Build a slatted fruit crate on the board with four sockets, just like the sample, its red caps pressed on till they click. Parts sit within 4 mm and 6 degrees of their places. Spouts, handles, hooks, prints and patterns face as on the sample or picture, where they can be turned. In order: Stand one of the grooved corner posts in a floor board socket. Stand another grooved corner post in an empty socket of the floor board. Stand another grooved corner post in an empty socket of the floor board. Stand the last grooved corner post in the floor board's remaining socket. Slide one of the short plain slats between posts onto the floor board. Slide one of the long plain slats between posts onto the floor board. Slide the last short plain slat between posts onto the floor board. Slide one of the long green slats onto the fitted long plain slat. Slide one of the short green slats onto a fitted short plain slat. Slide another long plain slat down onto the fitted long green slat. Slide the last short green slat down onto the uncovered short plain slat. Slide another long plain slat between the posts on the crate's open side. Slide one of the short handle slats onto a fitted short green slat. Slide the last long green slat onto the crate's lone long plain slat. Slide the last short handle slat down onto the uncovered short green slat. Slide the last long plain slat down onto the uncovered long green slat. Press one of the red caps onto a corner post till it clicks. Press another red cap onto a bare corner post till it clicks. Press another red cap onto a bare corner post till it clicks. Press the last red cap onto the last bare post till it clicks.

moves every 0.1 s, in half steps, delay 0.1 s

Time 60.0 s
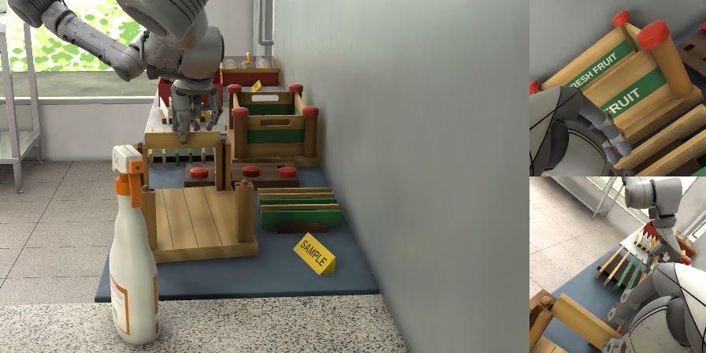C519 R462601593496600509477491597002t517541634i526560635m507559635r489547560e471522483 L464618680507600501401507487013t516464635i525435635m507435635r489456572e356546708

R494506497503500496500t499518493
R494506501t499518493
R496502501500500498500t499518493
Rt499518493
Rt499518493
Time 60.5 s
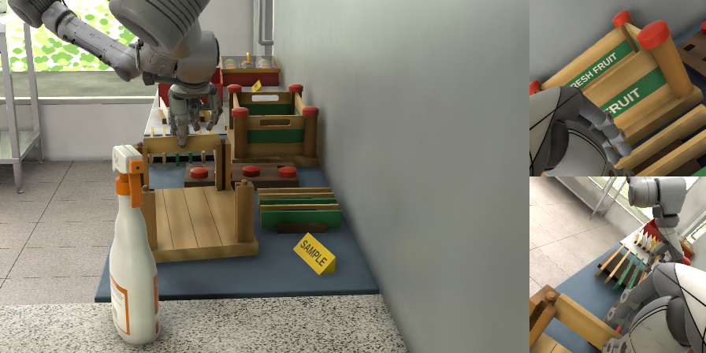C519 R462602593498600509476490597002t517541634i526560635m507559635r489547560e469524482 L464618680507600501401507487013t516464635i525435635m507435635r489456572e356546708

Rt499518493
Rt499518493
Rt499518493
R496500499t499518493
Rt499518493
Rt499518493
Rt499518493
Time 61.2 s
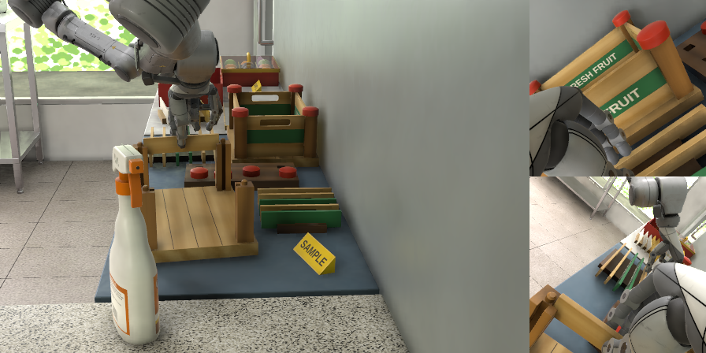C519 R462602593498600509476491597002t517541634i526560635m507559635r489547560e469524482 L464618680507600501401507487013t516464635i525435635m507435635r489456572e356546708

Rt499518493
Rt499518493
R498506500t499518493 L506500501
R498520500t499518493 L520506504500498500500
R498536500t499518493 L530514504e536506492
R498548500t499518493 L532524502
R498556500502500500500t499518493m499493497 L522530502
R498558500t499518493 L508534501
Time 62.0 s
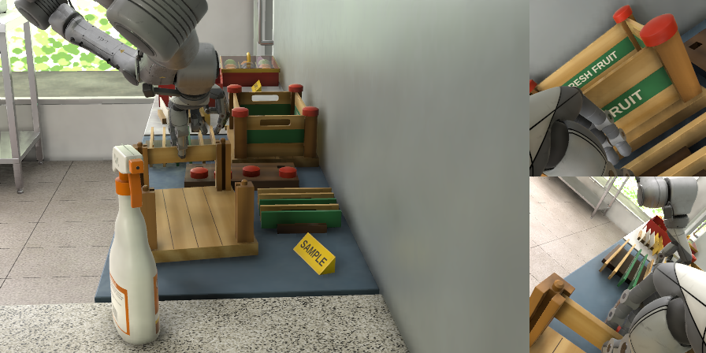C519 R462611593498600509476490597002t517541634i526560635m507559635r489547560e467530484 L471622681507600500401507486013t516464635i525435635m507435635r489456572e362549705

R498552500502500500500t499518493 L500528500
R496544499t499518493 L498518500
R498532500500500500500t499518493 L498510498
R498520500t499518493
R498510500t499509497i499496499m500496498 L498502500t501495500i500502500m500503500
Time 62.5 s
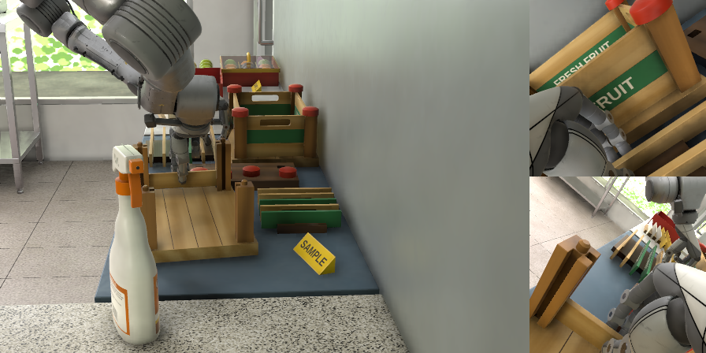C519 R462623593497599510476489597002t517541634i526560635m506559635r489547560e466535487 L471628681507600500401507486013t516464635i525435635m507435635r489456572e363552703

Rt500499500i500499500m500499500 Lt501494500i500504500m500504500
Ri500501500m500501500 Lt501494500i500504500m500505500
Lt501494500i500504500m500505500
R500498498t500500499i500502500m500501500 Lt500499499i500505500m500499500
Rm500502500 Lt501494498i500501500m500502499
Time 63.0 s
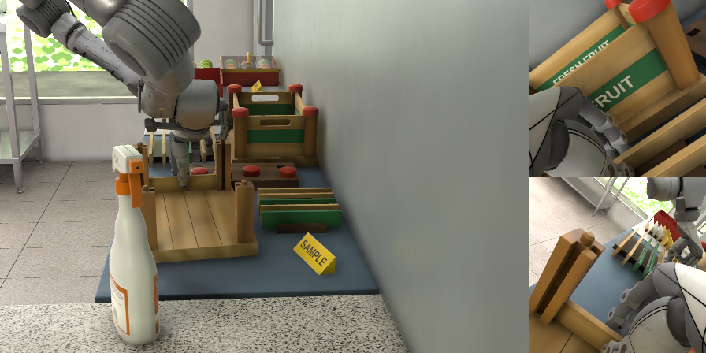C519 R461624593497599510476490597006t517539635i526561635m506560635r489547560e466535488 L471628681507600501401507486004t517460636i526439636m507439636r489456572e363551703

R498488500t500497500i500503500m500503500 L498492498t501487495i499504498m500505497r500500497
R498472500m500503500 L498480498t502480493i498507497m499509496
R503452496 L498468500t502480492i498509496r500500497
R510436492500502500500m500502500r500498504 L498460500t502481493m499509496r500500497
R526430482498506500500i500501500r500499505 L498452498t502481493r500500497
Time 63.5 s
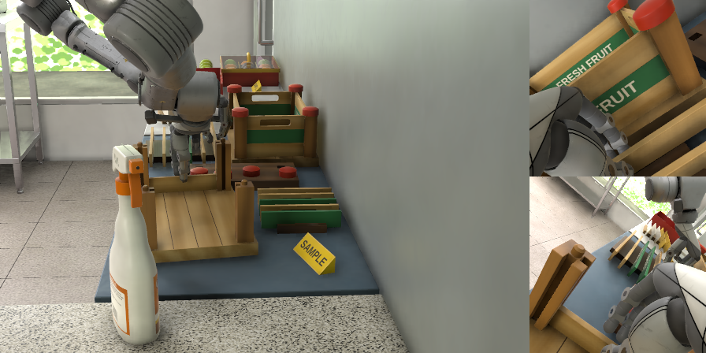C519 R462617593498599510476490597012t516536634i526564635m506564635r489547560e467530485 L471624681507600501401507486002t517458634i526439635m506440635r489456568e362549705

R548432470498508500500r500499506 L499438496t502482493r500500497
R568440462496510499500r500499506 L500420490t502482493r500499497
R577450455496512499500 L501406484t502482493r500499497e514454533
R580456454496514501500r500498504e523418486 L502402468t502482493r500499497e521458528
R582458454496514499500r500499502 L503406452t501482493r500499497e530472516
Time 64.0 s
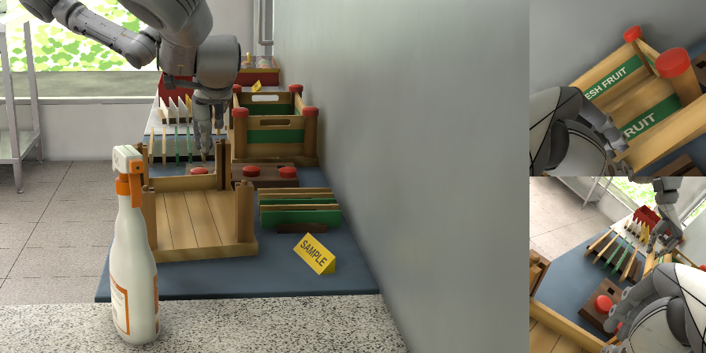C519 R478601584499600508485492599013t516536634i526565635m506565635r489544570e472512478 L471605679508600501401508486002t517458634i526439635m506440635r489455563e363540712

R584458455494514499500 L503424429500498500500t501482493e539496497
R582458454494514499500 L505452409t501482493r500499499
R582458454494514499500 L507476398500498502500t501482493
R582460452494512499500 L508492394t501482493
R577460455496512499500 L508498392500498500500t501482493
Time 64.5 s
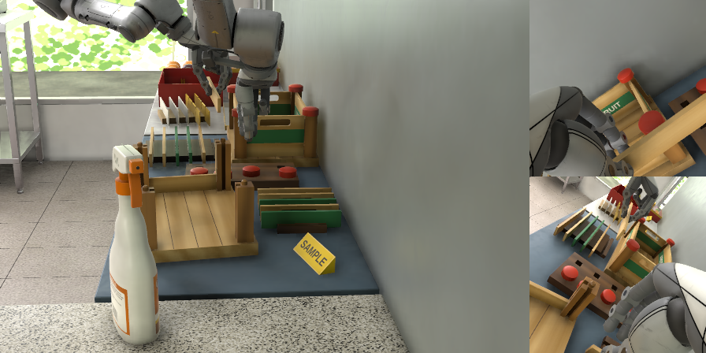C519 R501591572500600503498497600013t516536634i526565635m506565635r489544571e475495475 L473591658507600501401507485002t517458634i526439635m506440635r489454561e374546706

R570462460496512499500 L506500391t501482493e559546436
R556468470496510499500 L506498391500498500500t501482493e561540434
R543472476496508499500 L506498393t501482493e560538430
R498496500500500500500 L494494531t501482493e486486520
L490498575500502500500t501482493
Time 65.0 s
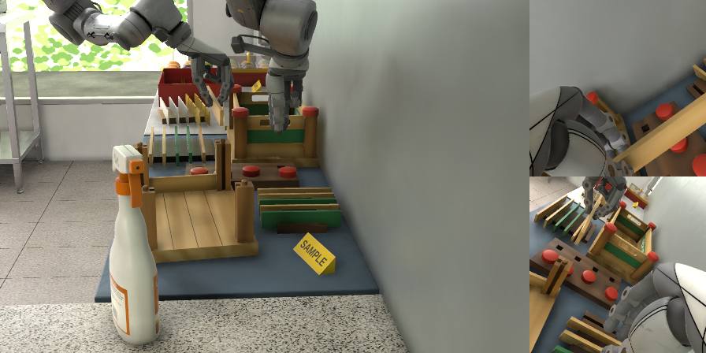C519 R510587567499600502504498600013t516536634i526565635m506565635r489544571e475492474 L475592632507600501402507483002t517458634i526439635m506440635r489454561e386556692

Lt501482493
Lt501482493
Lt501482493
Lt501482493
Re498516500 Lt501482493
Lt500482493
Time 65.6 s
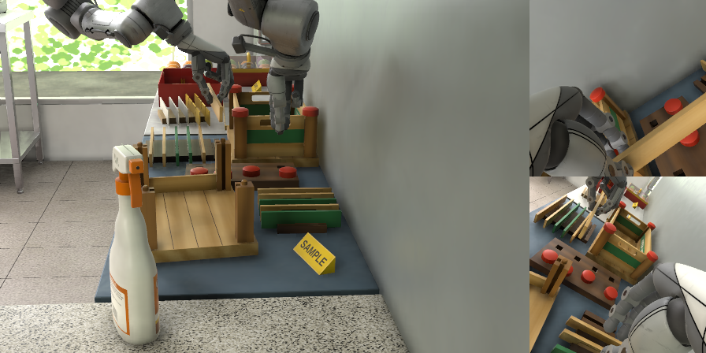C519 R511586566499600502504498600013t516536634i526565635m506565635r489544571e475493474 L474591641507600501402507484002t517458634i526439635m506440635r489454561e381552698

Re496520497 Lt500482493
L498498500t500482493
Lt500482493
Lt500482493
Lt500482493
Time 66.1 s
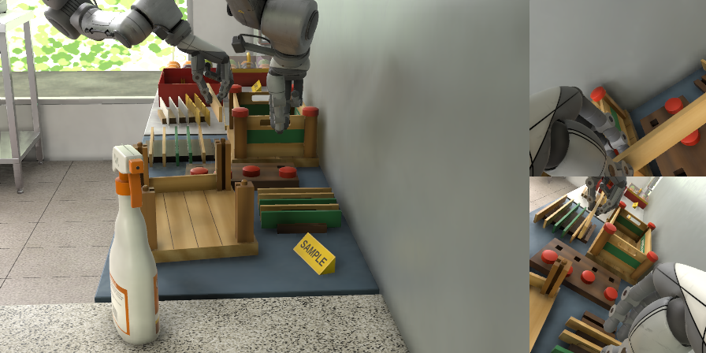C519 R511586566499600502504498600013t516536634i526565635m506565635r489544571e474495473 L474592642507600501402507484002t517458634i526439635m506440635r489454561e381552698

Lt500482493 E494496
Lt500482493 E473479
Lt500482493 E441452
Lt500482493 E409425
Lt500482493 E388409
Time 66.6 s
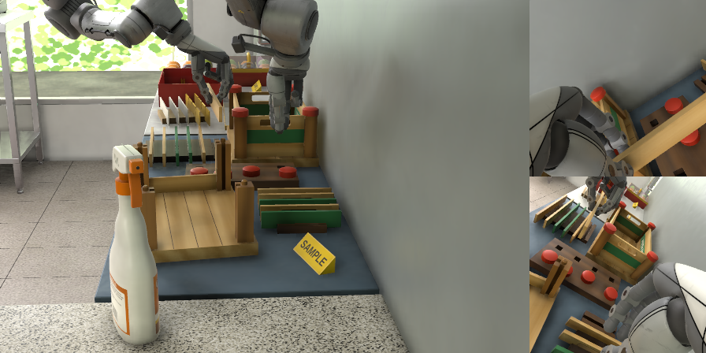C519 R511586566499600502504498600013t516536634i526565635m506565635r489544571e474495473 L474592642507600501402507484002t517458634i526439635m506440635r489454561e381552698

Lt500482493 E387408
Lt500482493 E405423
Lt500482493 E440451
Lt500482493
Lt500482493
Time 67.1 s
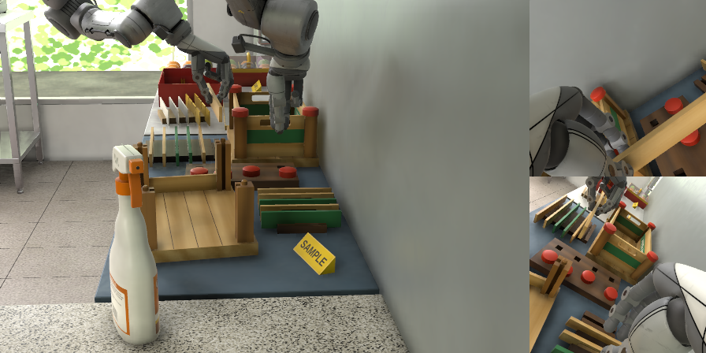C519 R511586566499600502504498600013t516536634i526565635m506565635r489544571e474495473 L474591642507600501402507484002t517458634i526439635m506440635r489454561e381552698

Lt500483493
Lt500483493
Lt499482493
Lt499482493
Lt499482494
Re493526495 Lt499482494i498509496
Re486548489 Lt499482493
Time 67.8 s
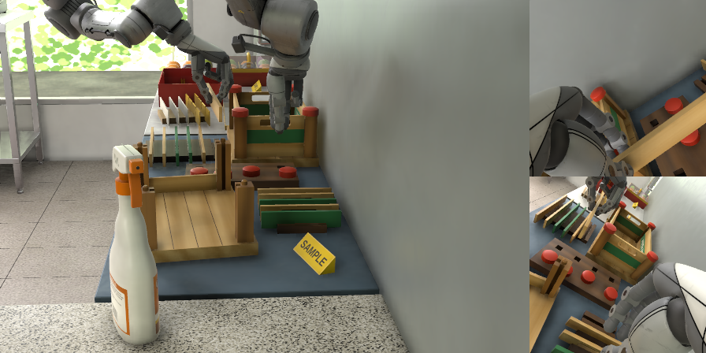C519 R511586567499600502504498600013t516536634i526565635m506565635r489544571e473496473 L474591642507600501402507484002t517458634i526440635m506440635r489454561e381552698

Re480562488 Lt499482493
Re482558491 Lt499482493
Re481558494 Lt499482493
Re483552497 Lt499482494
Lt499482494
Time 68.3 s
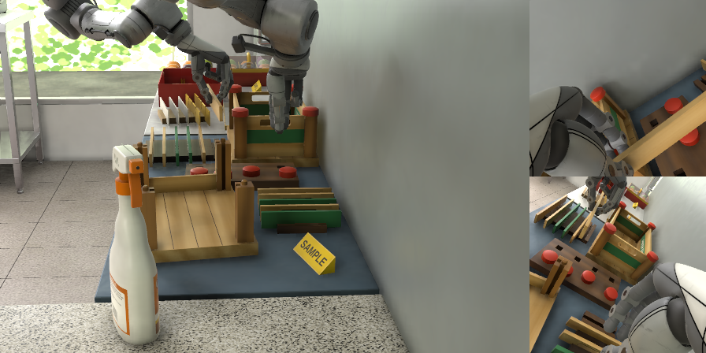C519 R511586566499600502504498600013t516536634i526565635m506565635r489544571e468511469 L474591642507600501402507484002t517458634i525439635m506440635r489454561e381552698

Lt499482493
Lt499482493i498509497
Lt499482493
Lt499482493
Lt499483493 E506505
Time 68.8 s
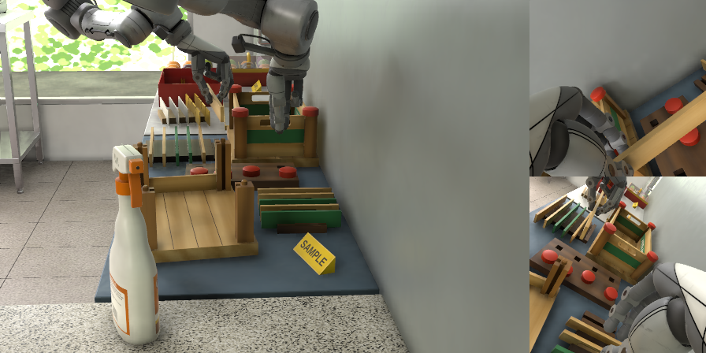C519 R511586566499600502504498600013t516536634i526565635m506565635r489544571e468512469 L474592642507600501402507484002t517458634i525439635m506440635r489454561e381552698

Lt499483493 E529524
Lt498483493 E561550
Lt498482493 E590574
Lt498482493 E603585
Lt498482493 E596578
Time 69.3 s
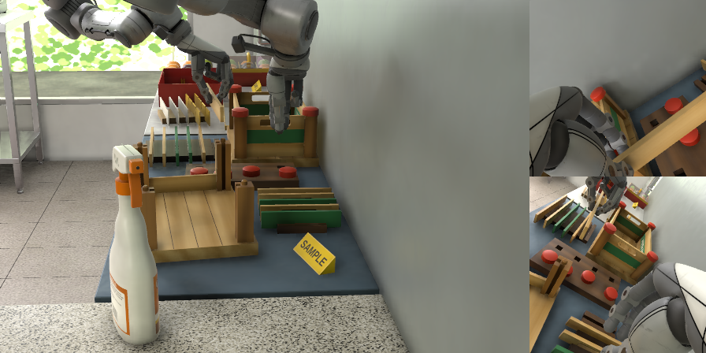C519 R511586566499600502504498600013t516536634i526565635m506565635r489544571e468512469 L474591642507600501402507484002t517458634i525440635m506440635r489454561e381552698

Lt498482493 E568555
Lt498482493
Lt498482493
Lt498482493
Lt498482493
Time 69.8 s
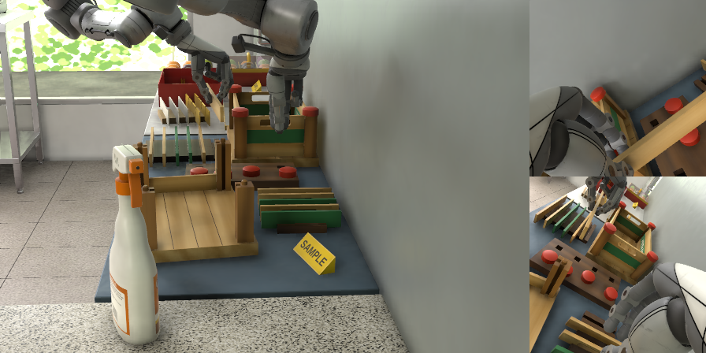C519 R511586566499600502504498600013t516536634i526565635m506565635r489544571e468512469 L474591642507600501402507484002t517458634i525440635m506440635r489454561e381552698

Lt498482493
Lt498482493
Lt498482493
R500496494 L499492490t497482493
R503494484500502500500 L498482476t497482493
R507502468500504500500 L500482448t497482493
R512518453498508500500 L504488422t497482493
R517532439498510498500 L506494402t497482493e556528434
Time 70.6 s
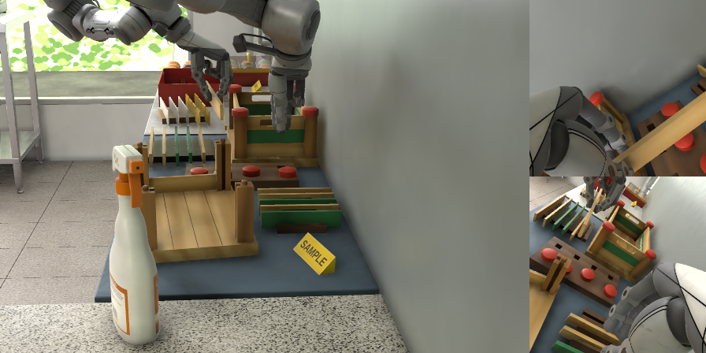C519 R512587562499600502506498600013t516536634i526565635m506565635r489544571e466511466 L475589634507600501402507484002t517458634i525440635m506440635r489454561e387555692

R522542432498510498500 L507500394t497483494e558526427
R520544433498508500500 L507504392500500502500t497483494e557526418
R517540443498508500500 L505504392t497482493e553526414
R511528459498506498500 L505504394t497482494m500507497e549520414
R506518472 L505504396t497482494e545516411
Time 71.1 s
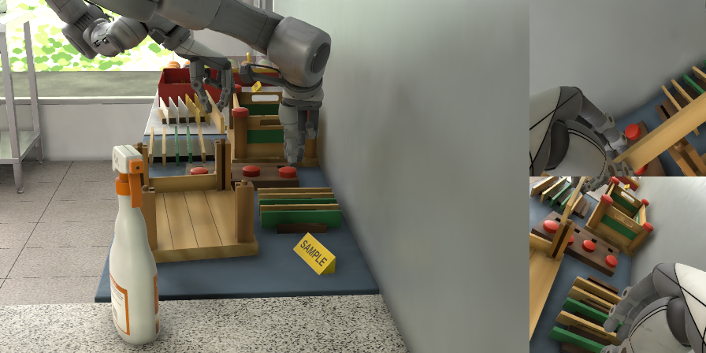C519 R518598546499600500514500599013t516536634i526565635m506565635r489544571e461513461 L477590606506600501402506484002t517459634i525440635m506441635r489454561e401562671

R501508488500502500500 L505502396500500500500t497482493e543510411
L503504394500500502500t497482493e540506407
L505504394t497482493e536502407
L505504396t496483493e532498408
L504504408t496483493e527496418
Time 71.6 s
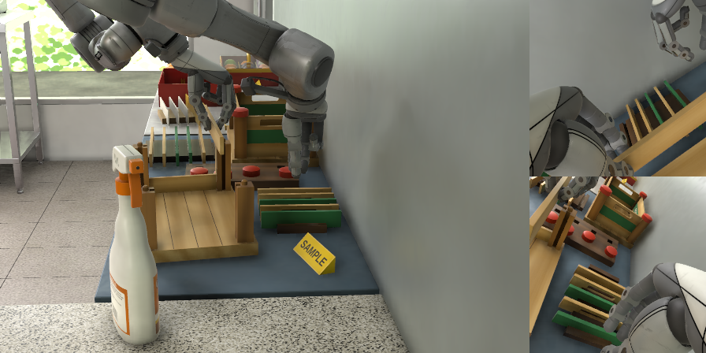C519 R518600543500600500515500599013t516536634i526565635m506565635r489544571e461514461 L479591581505600501401505483002t517458634i525440635m507440635r489454561e409564651

L502502424498500500500t496483493e522494432
R498496502 L500510450t496482493
R498496502 L500518476t496483494
L499516494t496483494
Lt496483494
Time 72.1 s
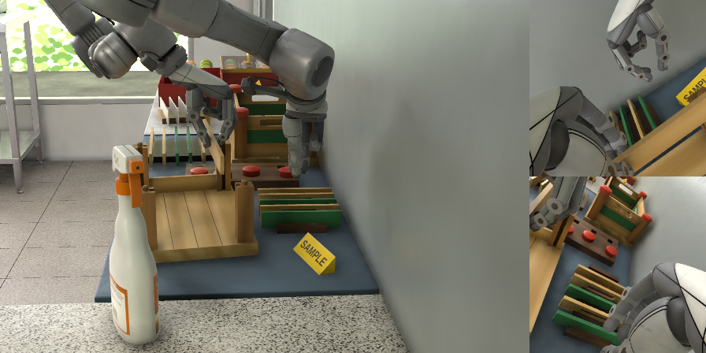C519 R518600543500600500515500599013t516536634i526565635m506565635r489544571e461514461 L480595563504600501401504483002t517459634i525440635m507440635r489454561e413564636

Lt496482493
Lt496482493
Lt496482493
Lt496483494
Lt496483494
R496496504 L496498504t496483493m499507496
Lt496482493
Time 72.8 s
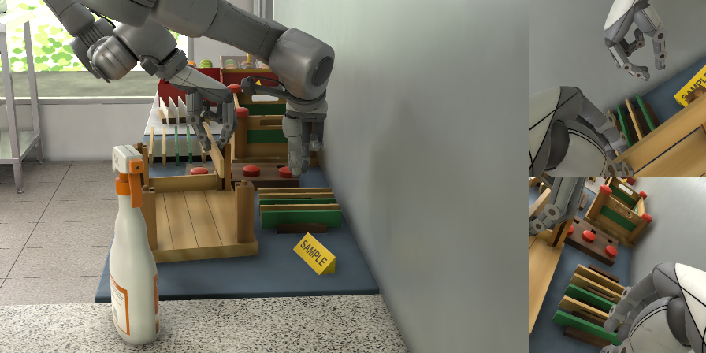C519 R518600543500600500515500599013t516536634i526565635m506565635r489544571e461514461 L480595563504600501401504484002t517459634i525440635m507440635r489454561e412564636

L498498504t496482494
Lt496483494
R498498502 Lt496482494
L500498502t496482494
L512496503498500500500t495482494
L526496504496500500500t495482493
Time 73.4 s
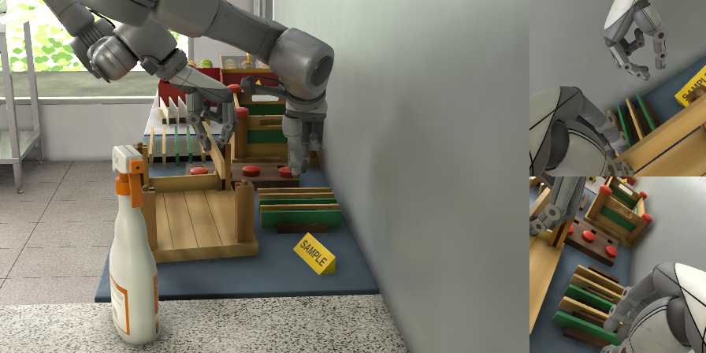C519 R518600543500600500515500599013t516536634i526565635m506565635r489544571e461514461 L480595563504600501401504484002t517459635i525440635m506440635r489454561e413564636

L536496505494500500500t495482493
L536496507492502499500t495482493m500507497
L528500506494502498500t495483493
L516508505496500498500t495483493
L504512504496500498500t495483494e501498506
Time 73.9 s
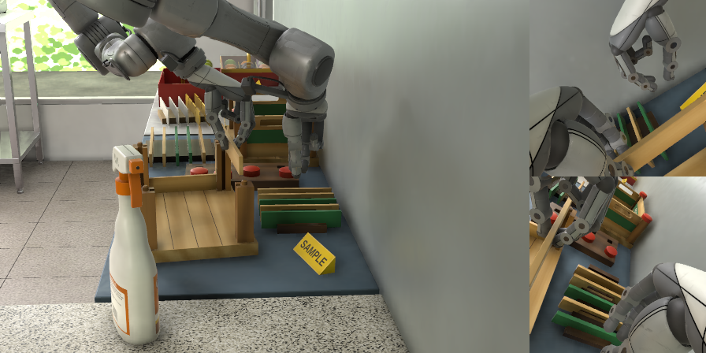C519 R518600543500600500515500599013t516536634i526565635m506565635r489544571e461514461 L488595564504600496401504484002t517458635i525440635m507440635r489454561e415562637

L498512504t495483494e499500508
L497512508t495483494e500500506
L497512510502500500500t495482494
L498510506504500500500t495482494
L498508502506500500500t495482493
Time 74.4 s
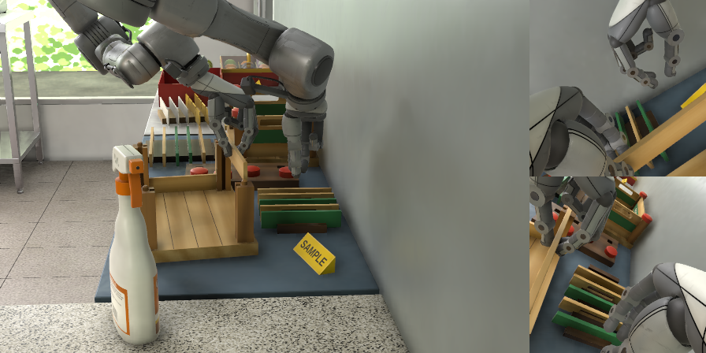C519 R518600543500600500515500599013t516536634i526565635m506565635r489544571e461514461 L489599566505600495401504484002t517459635i525440635m507440635r489454561e414562638

L498506500t495482493
L494504500504500500500t495483493
L492504499t495483493
L494504500502500500500t495483493
L498506500502500500500t495483494
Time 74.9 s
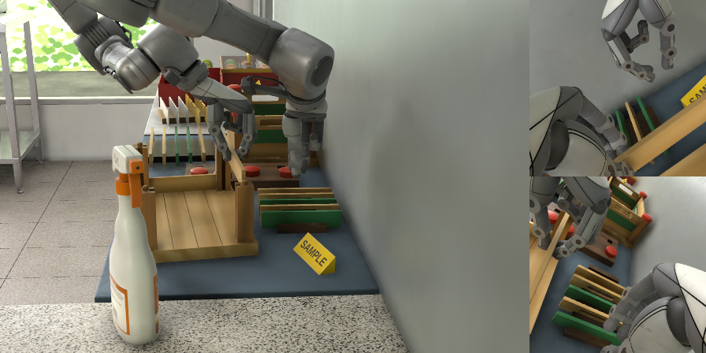C519 R518600543500600500515500599013t516536634i526565635m506565635r489544571e461514461 L489601565505600499401504484002t517458634i525440635m507440635r489454561e414562637

L502504498t495483494
Lt495483494
L498498500500500500500t495482494
L498498502t495482493i499508497
Lt495482493
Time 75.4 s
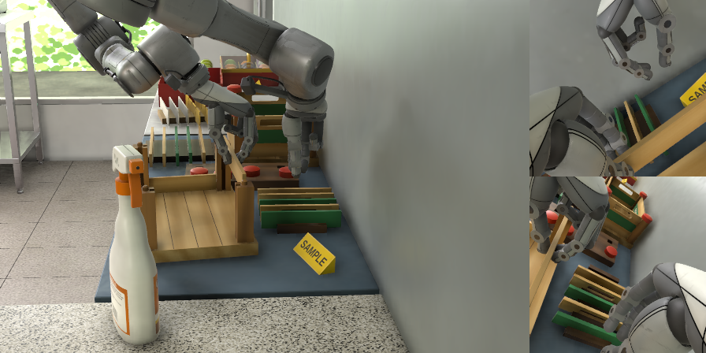C519 R518600543500600500515500599013t516536634i526565635m506565635r489544571e461514461 L489602565504600500401504484002t517459635i525440635m507441635r489454561e415562636

L498502502t495482493
L498514502t495482493
L498530502t495482493
L498546502t495482493
L498554502t495482493e495504494
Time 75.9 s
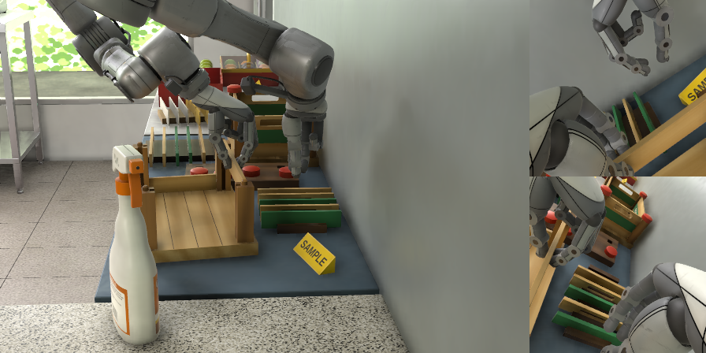C519 R518600543500600500515500599013t516536634i526565635m506565635r489544571e461514461 L489607565504600500401504484002t517459634i526440635m507441635r489454561e413563636

L498556502t495482493e495504492
L498554502t495482493m499506497e495504490
L498546502t495482493
L498536502t495482493
L498524502t495482493
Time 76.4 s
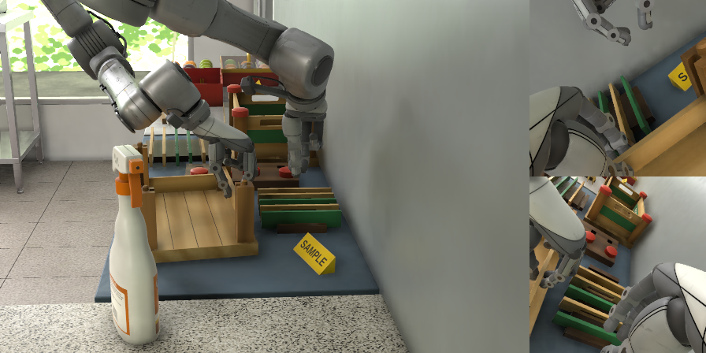C519 R518600543500600500515500599013t516536634i526565635m506565635r489544571e461514461 L489620565504600500401504484002t517459634i526440635m507441635r489454561e411564634

L498512502t496488496i499505498m500504498
Lt499497499i500501499m500501499
Lt500501500i500499500m500499500
hold
L498498502502500500500t500501500i500499500m500499500
L498496502i500499500m500499500
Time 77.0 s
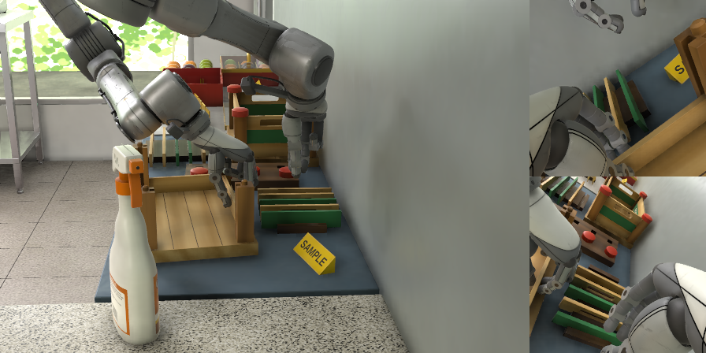C519 R518600543500600500515500599013t516536634i526565635m506565635r489544571e461514461 L489624565504600500401504484006t517461635i526439635m507439635r489454561e410565633

L498492500t500503500i500496500m500497500
L498476500i500497500
R498496506 L496456502i500499500m500498500
R497492516500498498500 L496434504m500499500r500502505e515490513
R497492534500496498500 L495420508i500500501m500499500r500501506e519486518
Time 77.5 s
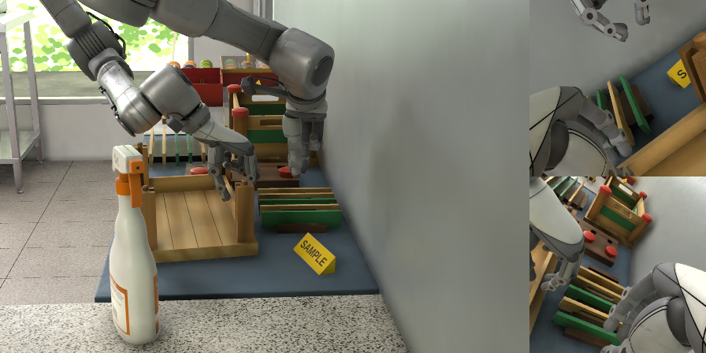C519 R518599544500600500515500599013t516536634i526565635m506565635r489544571e461514461 L489617565504600501401504484011t516464635i526436635m507436635r489454561e412564635

R497504558502492500500 L493408517r500501506e518486524
R500518578504490500500 L487406533500500498500i500499500r500501506e513488533
R499530590504488498500 L479420556e502494552
R498534594502488498500 L469444578500500498500e486500567
R498538594502486498500 L462476593e467506582
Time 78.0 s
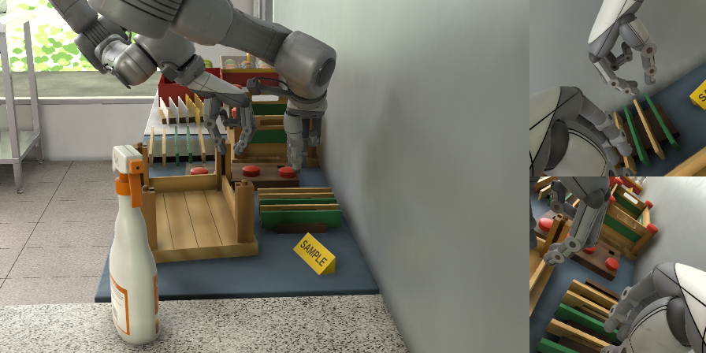C519 R519603559500600503508497600013t516536634i526565635m506565635r489544571e466519472 L487597572506600500401506484012t516464635i526435635m507435635r489456570e413562643

R498536592504486498500 L460502599502500498500r500500501e457508587
R499536590504488498500 L460514601502500498500e449506588
R499534584504490498500 L462516601502500496500e442502590
R498526570504492498500 L462516599e440496589
R498520550502494498500 L462518599500502498500e437490587
